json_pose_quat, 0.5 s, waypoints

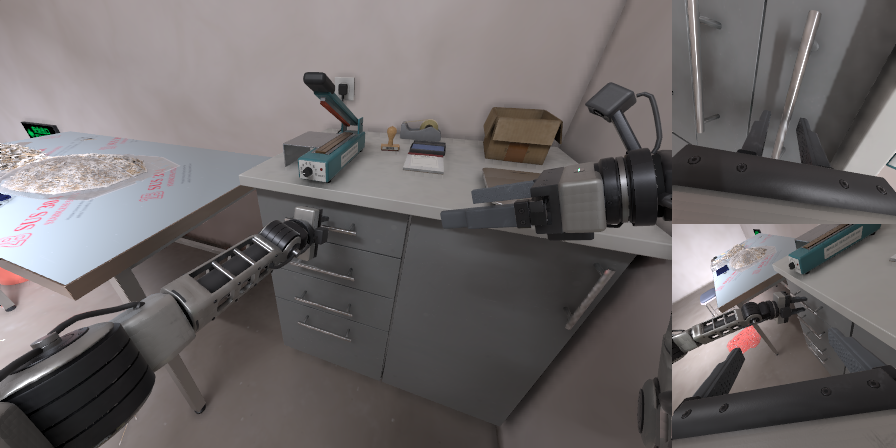R 322 -317 991, 80 41 -43, 40 -91 -11, 110. L 639 -231 793, 65 -64 -41, 29 -28 91, 35. Camera 122 -37 1149, 77 -35 -53, -41 -91 0
{"right": {"position": [0.322, -0.317, 0.991], "rotation": [0.157, -0.833, -0.146, -0.510], "gripper": 0.110}, "left": {"position": [0.639, -0.231, 0.793], "rotation": [0.504, 0.773, 0.324, 0.208], "gripper": 0.035}}

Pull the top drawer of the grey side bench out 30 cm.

{"left": {"position": [0.643, -0.234, 0.791], "rotation": [0.503, 0.774, 0.324, 0.209], "gripper": 0.000}}
